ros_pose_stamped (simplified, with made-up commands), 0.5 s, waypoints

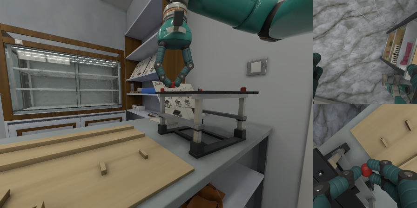R 349 -315 220, 2 1 -100, 72 70 2, 8, tips 0 -13 145, 12 11 147, -12 13 146. L 510 464 354, 26 0 -97, -1 -100 0, 126, tips 0 75 145, 12 -74 147, -12 -74 147. Base. Head -46 6. Camera 169 -66 187, 69 -71 -10, -72 -70 0
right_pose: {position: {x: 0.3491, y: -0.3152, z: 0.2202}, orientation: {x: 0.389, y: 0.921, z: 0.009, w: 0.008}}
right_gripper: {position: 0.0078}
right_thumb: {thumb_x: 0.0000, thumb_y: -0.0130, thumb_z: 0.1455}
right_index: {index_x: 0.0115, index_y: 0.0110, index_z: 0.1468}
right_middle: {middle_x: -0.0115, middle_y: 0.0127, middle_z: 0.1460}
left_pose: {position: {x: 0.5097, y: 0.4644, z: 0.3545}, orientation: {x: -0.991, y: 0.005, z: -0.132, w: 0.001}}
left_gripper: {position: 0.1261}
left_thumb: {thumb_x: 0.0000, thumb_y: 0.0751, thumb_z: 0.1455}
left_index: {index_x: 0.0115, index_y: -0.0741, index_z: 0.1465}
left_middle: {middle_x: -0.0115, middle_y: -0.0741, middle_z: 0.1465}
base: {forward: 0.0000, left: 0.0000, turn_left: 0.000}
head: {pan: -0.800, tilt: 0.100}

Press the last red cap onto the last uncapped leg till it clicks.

right_pose: {position: {x: 0.2991, y: -0.3738, z: 0.2514}, orientation: {x: 0.396, y: 0.918, z: 0.008, w: 0.009}}
right_gripper: {position: 0.0000}
right_thumb: {thumb_x: 0.0000, thumb_y: -0.0070, thumb_z: 0.1435}
right_index: {index_x: 0.0115, index_y: 0.0062, index_z: 0.1449}
right_middle: {middle_x: -0.0115, middle_y: 0.0087, middle_z: 0.1450}
head: {pan: -0.800, tilt: 0.102}
